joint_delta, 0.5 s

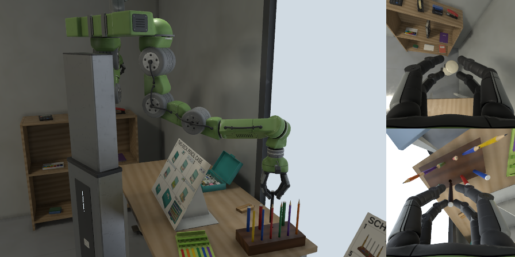R joints 64 0 59 37 140 117 -56, 285 -623 946, 0 -1 -100, -67 74 -1, 16, tips 19 -16 146, 18 16 147, -18 11 148, -18 -12 148. L joints 55 -3 74 83 130 133 -119, 379 620 1322, 42 61 -67, 90 -35 24, 25, tips 18 21 147, 18 -20 147, -18 -20 147, -18 20 147. Torso joints 840. Base. Camera -743 -1280 1489, 66 71 -24, 73 -68 0

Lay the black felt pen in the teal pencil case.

R373331604613447582572499t500500500i500500500m500491497r500509497 L500500500500500501500501t500500500i500500500m500500500r500500500 B500500500
